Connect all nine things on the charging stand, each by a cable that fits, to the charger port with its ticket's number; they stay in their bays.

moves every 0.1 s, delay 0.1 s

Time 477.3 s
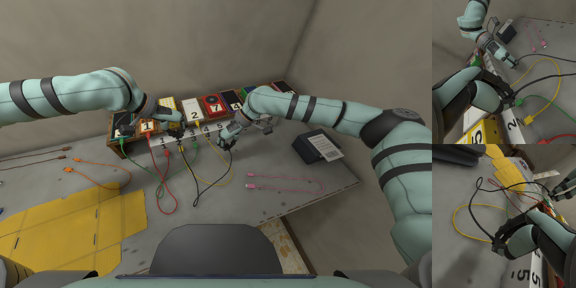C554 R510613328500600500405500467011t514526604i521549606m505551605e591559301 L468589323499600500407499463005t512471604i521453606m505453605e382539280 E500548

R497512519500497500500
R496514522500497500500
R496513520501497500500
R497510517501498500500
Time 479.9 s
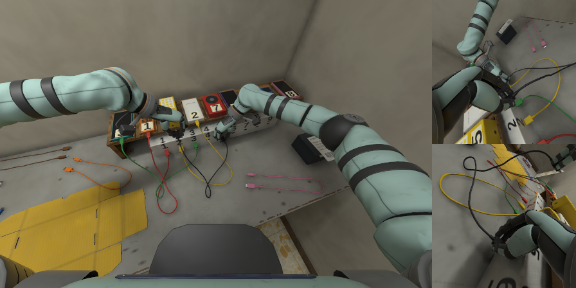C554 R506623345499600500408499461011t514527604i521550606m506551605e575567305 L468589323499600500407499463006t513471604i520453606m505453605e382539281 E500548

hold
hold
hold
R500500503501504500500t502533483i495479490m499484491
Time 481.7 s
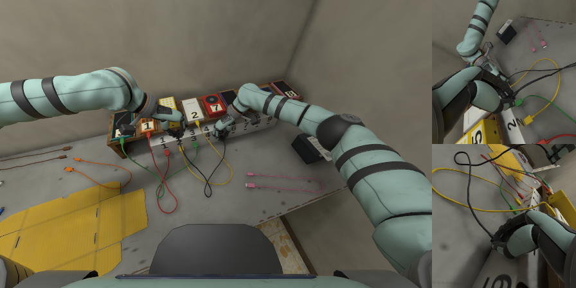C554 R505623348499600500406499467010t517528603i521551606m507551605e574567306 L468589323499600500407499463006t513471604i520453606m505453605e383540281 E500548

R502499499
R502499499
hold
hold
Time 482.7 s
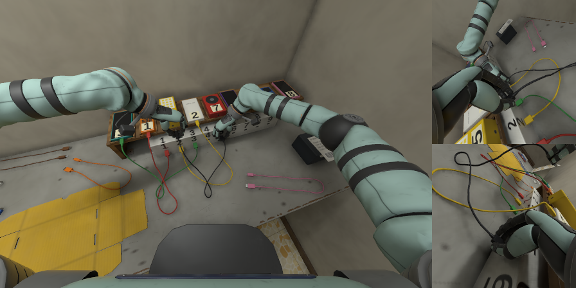C554 R505623347499600500405499467016t517526604i521554606m507554606e576567305 L468589323499600500407499463006t513471604i520453606m505453605e383539280 E500548

Rt498493500i500508499m499507499
Rt497494501i499508499m499507499
Ri499505500m499507500
Rt498498501i499500500m498504500
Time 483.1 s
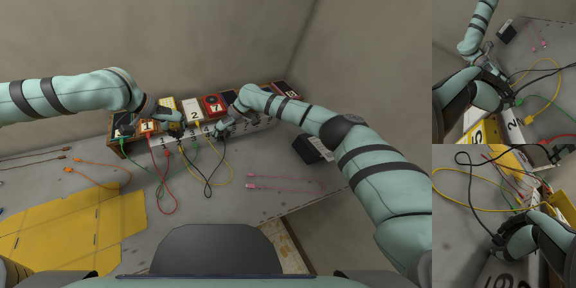C554 R506624347499600500405499467029t514520604i521561605m506561605e576567305 L468589323499600500407499463006t513471604i520453606m505453605e382539280 E500548

hold
Rt499500500
hold
Rm499500501 Lt502482493m500508497
Rm499499501
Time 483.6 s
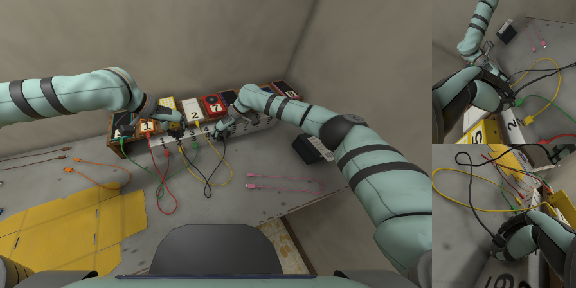C554 R506624347499600501406500467029t513519604i520560605m505562605e576567305 L468589323499600500407499463006t513471604i520453606m505453605e382539280 E500548

hold
R501493497
R503483491499501499500m500498500e508487501 L501498499500500499500
R505473486e515480500
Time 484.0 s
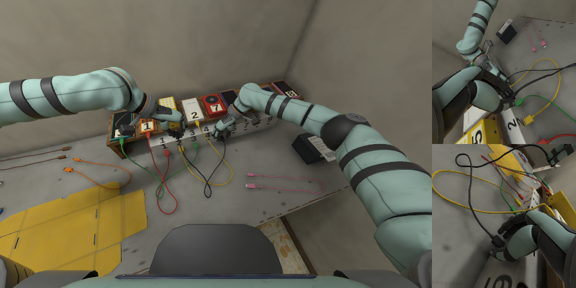C554 R506622346500600500405500467029t513519604i520560605m504561606e576566305 L468589323500600500407500463006t512471604i520453606m506452606e383539280 E500548

R507464482 L500498498500501500500
R509459481500501500500m501499500 L499498498500502500500
R510456484499502500500 L499497499
R511456485499503500500 L499498499500501500500
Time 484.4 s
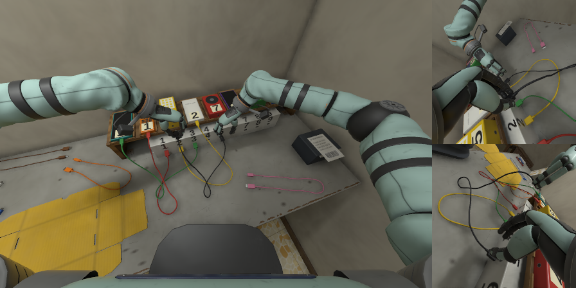C554 R510604338500600500405500470028t513519604i520560605m505560606e588554303 L467589323500600500406500465006t512471604i520453606m506452606e382540280 E500548

R513457486499503500500 L499499500500502500500
R517459485499506500500 L499500500i498509496m499509495
R522463484499510500500 L499501499
R523469484499511500500e526477482 L500501498501501500500
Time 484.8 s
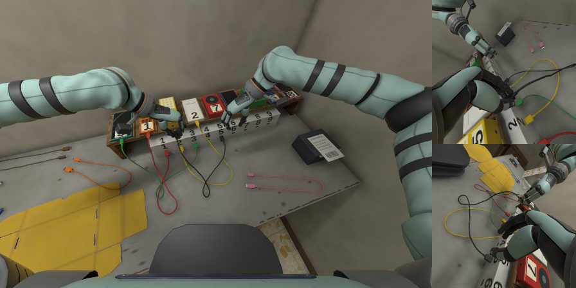C554 R516588333500600500403501477028t513519604i520560605m506560606e595546300 L467589323501600500406500466006t512471604i520453606m506453605e382540279 E500548

R521476486499510500500 L500502498
R514485490499507500500 L500502499
R506493495500503500500
hold
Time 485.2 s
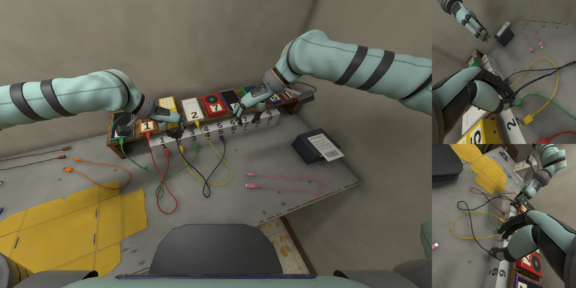C554 R523580328500600500401500490028t513519604i520560605m506560606e605537293 L466590323501600501406501467006t512471604i520453605m506453605e381541279 E500548

hold
hold
L497502504499500501500
L493507511
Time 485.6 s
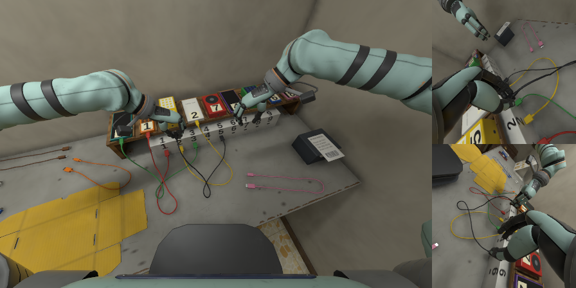C554 R523580328500600500400500490028t513519604i520560605m506560606e606537292 L466591323500600500406500467006t512471604i520453605m506453605e382541279 E500548

L491512517500501500500
L489514520
L489513519500501500500
L491511516
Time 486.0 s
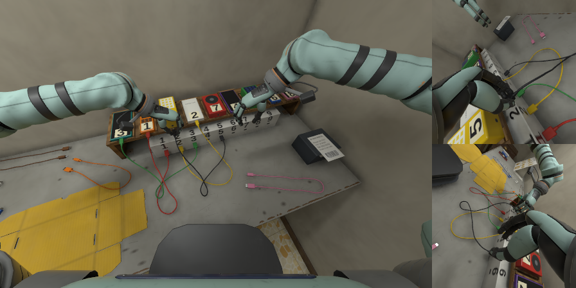C554 R523580328500600500400500490028t513519604i520560605m506560606e606537292 L462597331500600499405500468006t512471604i520453605m506453605e382545281 E500548

L494507512
L497504508501500501500
L498502505
L499502503
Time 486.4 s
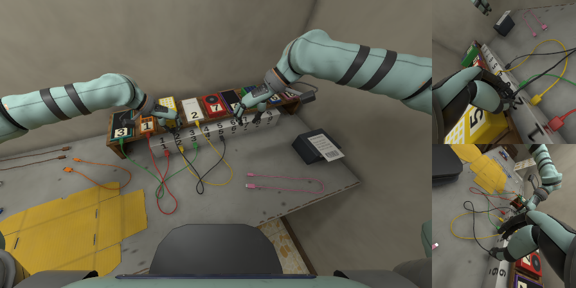C554 R523580328500600500400500490028t513519604i520560605m506560606e606537292 L459600337500600499405499469006t512471604i520453605m506453605e384548282 E500548

hold
L500499500
L500498499
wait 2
L501498499
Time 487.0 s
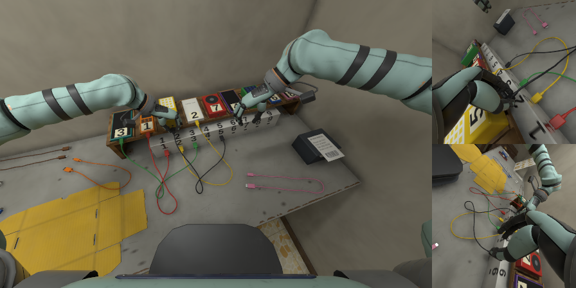C554 R523580328500600500400500490028t513519604i520560605m506560606e606537292 L459601338499600500405499469006t512471604i520453605m506453605e384549283 E500548

hold
L500498501
L499498503
L499499502
L499499501t503482493i498508497m498509495
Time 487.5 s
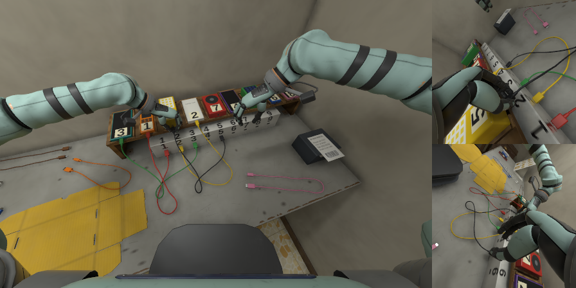C554 R523580328500600500400500490028t513519604i520560605m506560606e606537292 L459601339499600500405499469006t513471604i520453605m506453605e384549283 E500548

L498498500
L498499500
L498499500
hold
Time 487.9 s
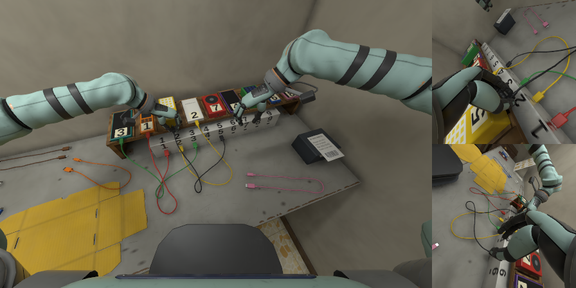C554 R523580328500600500400500490028t513519604i520560605m506560606e605537292 L458601339499600500405499469006t513471604i520452606m504452605e384549283 E500548

hold
L498499501t502480491i498511496m501510495
L497499502500501500500t502478490i498512495m500512494
L497499503t502477490i498513495
L497499504t502478490m499513494
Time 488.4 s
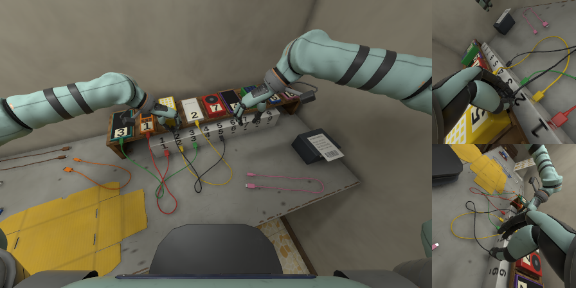C554 R523580328500600500400500490028t513519604i520560605m506560606e605537292 L458601339499600499405499470005t513470604i520452606m505452605e384549283 E500548

L497499503501500500500
L497499502
L497499502500500500500
hold
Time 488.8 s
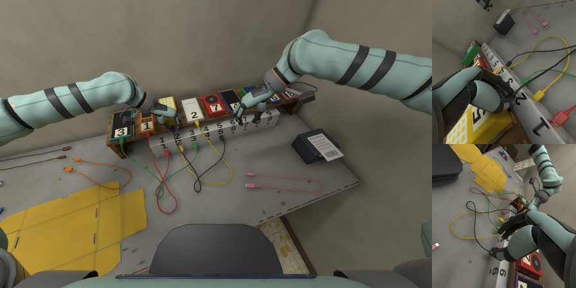C554 R523580329500600500400500490028t513519604i520560605m506560606e605537292 L458601340500600500404500471005t514470604i522452606m503452606e384550284 E500548

hold
L497499502500498500500t501474487i495515493m501515491
L497499503500497500500t503467481i494519491m500519489
L496499505t503466480i494520490m501519488
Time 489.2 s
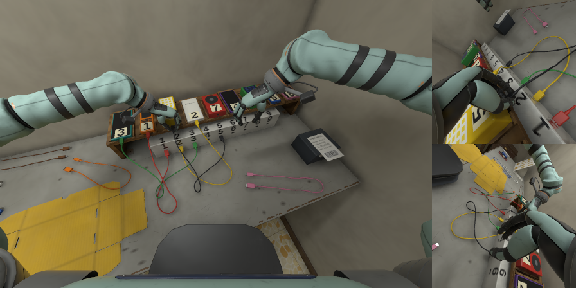C554 R523580329500600500400500490028t513519604i520560605m506560606e605537293 L458601340500600499405500470005t514469604i521452606m503452606e384550284 E500548

L495499506501498500500i495521490
L495499506i494520490m499520488
L495499506
L494500505
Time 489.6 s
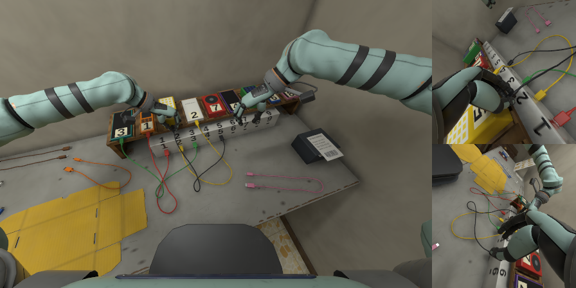C554 R523580329500600500400500490028t513519604i520560605m506560606e605537293 L457601342500600499405500468004t514469603i521452606m505452606e384550285 E500548

L494499503
L496499504t502468480i495521489
L498500505
hold
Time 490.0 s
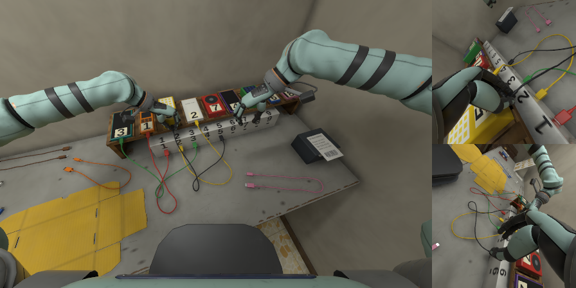C554 R523580329500600500400500490028t513519604i520560605m506560606e605537293 L457601342500600499405500468004t514469603i521452606m505452606e384550285 E500548

Li494520490m498520487
hold
hold
L498499501
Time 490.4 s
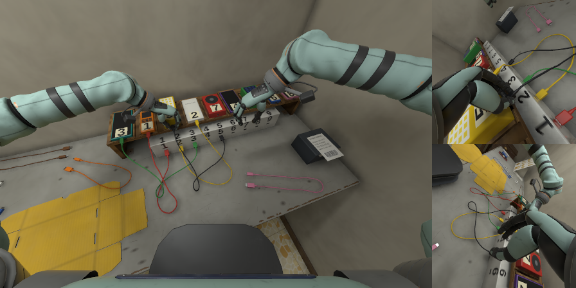C554 R523580329500600500400500490028t513519604i520560605m506560606e605537293 L457601342500600499405500468004t515469603i520452606m506452606e385550285 E500548

L499499499e500495500
L499499498
L499499498
L499499498
